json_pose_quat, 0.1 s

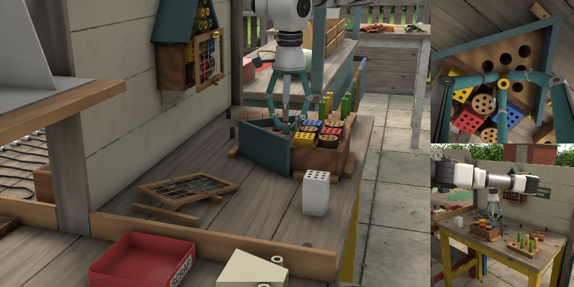R 455 -310 938, 0 -1 -100, -32 -95 1, 18, tips 0 -14 199, 14 9 199, -13 8 199. Base. Camera 738 821 1310, -9 -94 -34, -99 10 -2
{"arm": {"position": [0.455, -0.310, 0.938], "rotation": [0.007, 0.987, -0.162, 0.003], "gripper": 0.018, "thumb": [0.000, -0.014, 0.199], "index": [0.014, 0.009, 0.199], "middle": [-0.013, 0.008, 0.199]}, "base": [0.000, 0.000, 0.000]}

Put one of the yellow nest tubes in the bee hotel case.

{"arm": {"gripper": 0.023, "thumb": [0.000, -0.017, 0.199], "index": [0.016, 0.010, 0.199], "middle": [-0.015, 0.009, 0.199]}}
